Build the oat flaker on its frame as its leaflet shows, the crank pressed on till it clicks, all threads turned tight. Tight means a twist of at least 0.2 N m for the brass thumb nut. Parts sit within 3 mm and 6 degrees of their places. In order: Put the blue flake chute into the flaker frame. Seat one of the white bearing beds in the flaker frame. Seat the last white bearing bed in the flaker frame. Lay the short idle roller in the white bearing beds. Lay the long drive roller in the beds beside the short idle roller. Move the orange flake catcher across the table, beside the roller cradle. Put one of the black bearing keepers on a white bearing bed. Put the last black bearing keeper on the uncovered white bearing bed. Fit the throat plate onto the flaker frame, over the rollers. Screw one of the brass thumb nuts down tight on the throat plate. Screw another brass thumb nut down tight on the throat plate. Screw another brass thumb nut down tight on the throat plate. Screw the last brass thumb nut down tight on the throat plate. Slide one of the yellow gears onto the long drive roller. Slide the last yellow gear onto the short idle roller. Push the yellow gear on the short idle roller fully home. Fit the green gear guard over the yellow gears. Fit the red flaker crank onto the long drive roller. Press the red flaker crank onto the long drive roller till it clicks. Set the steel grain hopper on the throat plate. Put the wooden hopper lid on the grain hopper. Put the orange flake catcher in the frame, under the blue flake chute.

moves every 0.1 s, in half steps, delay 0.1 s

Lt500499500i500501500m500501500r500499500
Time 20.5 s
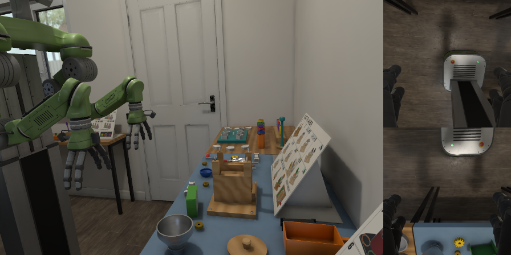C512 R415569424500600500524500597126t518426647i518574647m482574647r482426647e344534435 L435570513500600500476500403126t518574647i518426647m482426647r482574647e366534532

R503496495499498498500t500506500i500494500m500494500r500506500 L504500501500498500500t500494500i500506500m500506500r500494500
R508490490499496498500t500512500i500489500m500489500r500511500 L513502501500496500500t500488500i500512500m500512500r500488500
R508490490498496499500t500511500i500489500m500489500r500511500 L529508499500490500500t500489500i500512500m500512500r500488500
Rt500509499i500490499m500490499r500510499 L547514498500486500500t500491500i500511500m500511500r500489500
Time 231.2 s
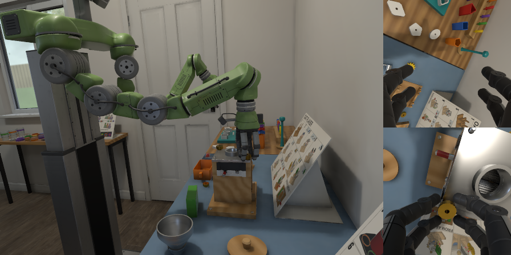C512 R541568438500600500485500599017t518484647i518516647m482517647r482484647e466524446 L540534577557581513579442518098t519557647i518443647m482443647r482557647e455541557

R498498499499376498500
R498498499499376498500
R496498499500376500500
R496498499500376500500
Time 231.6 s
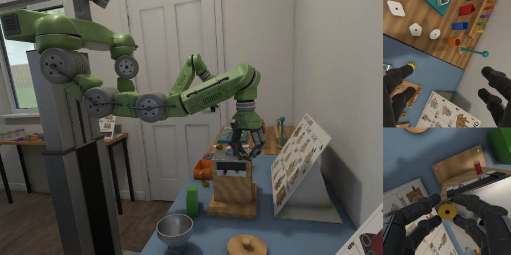C512 R541568438500600500414500550017t518484647i518516647m482517647r482484647e465522446 L540534577557581513579442518098t519557647i518443647m482443647r482557647e455541557

R496498501500376500500
R498498499500374500500t500503500i500497500m500497500r500503500
R498498499499374498500t500505500i500495500m500495500r500505500
R498498499499376498500t500505500i500495500m500495500r500505500
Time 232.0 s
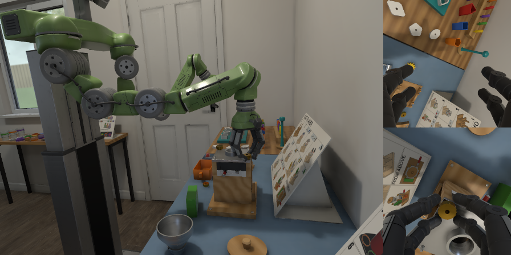C512 R541568438500600500407500464016t518485647i518516647m482516647r482484647e465518446 L540534577557581513579442518098t519557647i518443647m482443647r482557647e455541557

R496498501500376500500t500505500i500495500m500494500r500505500
R496498499500384500500t500505500i500495500m500494500r500505500
R496500499500426500500t500505500i500495500m500494500r500505500
R498500499500470500500t500505500i500494500m500494500r500505500
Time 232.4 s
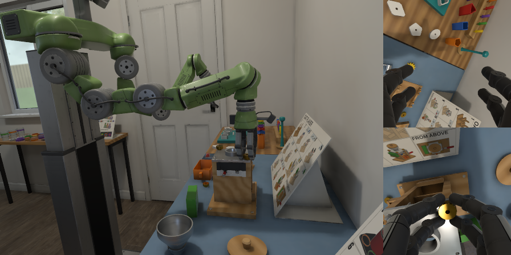C512 R541567438500600500468500405003t518491647i518510647m482510647r482490647e464514446 L540534577557581513579442518098t519557647i518443647m482443647r482557647e455541557

R498498499t500506497i500491496m500491496r500508496
Rt500518490i500474485m500474485r500525486
Rt500527483i500463473m500463473r500537474
R498498499500504500500t500527483i500463473m500462473r500537474
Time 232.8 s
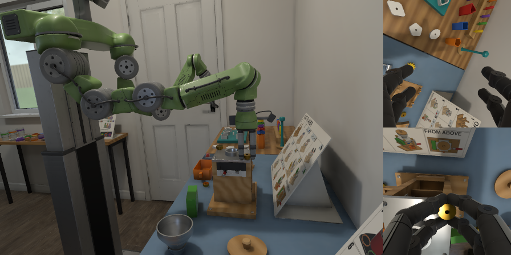C512 R541568438500600500481500402000t519495646i518505646m482505646r482494646e464514446 L540534577557581513579442518098t519557647i518443647m482443647r482557647e455541557

R498498501499512498500i500465475
R498496499499552498500m500466475r500534476
R498496499500596500500t499526482i500463472m500463471r500536473
R498498499500620500500t499529479i500460467m500459465r500539468
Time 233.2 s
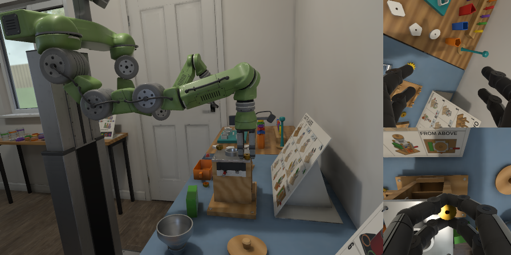C512 R541568438501600500466500406000t519498645i518503645m482503646r482497644e464515446 L540534577557581513579442518098t519557647i518443647m482443647r482557647e455541557

R498498499500624500500t499532476i500457462m500456460r500542464
R498498499500624500500t499533474i500455459m500454457r500543461
R498498499500622500500
R498498499499622498500
